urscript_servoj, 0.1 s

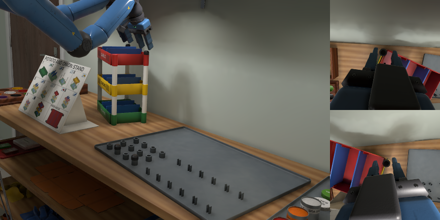R joints -9 47 82 -1 -99 2, 742 -114 359, 49 6 -87, 11 -99 -1, 40. L joints -6 63 49 0 -82 0, 835 131 359, 49 -6 -87, -11 -99 1, 40. Torso joints 801. Base. Camera -347 -1336 527, 68 68 -27, 71 -70 6
servoj([-0.1576, 0.8139, 1.4374, -0.0170, -1.7342, 0.0378]) # right
rq_move(146) # right
servoj([-0.1093, 1.0941, 0.8524, 0.0079, -1.4266, 0.0065]) # left
rq_move(145) # left
set_torso([0.801])
set_base([0.000, 0.000, 0.0000])

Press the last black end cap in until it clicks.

servoj([-0.1846, 0.7872, 1.4987, -0.0291, -1.7779, 0.0589]) # right
servoj([-0.1406, 0.9880, 1.0817, -0.0071, -1.5615, 0.0362]) # left
set_base([0.000, 0.000, -0.0001])
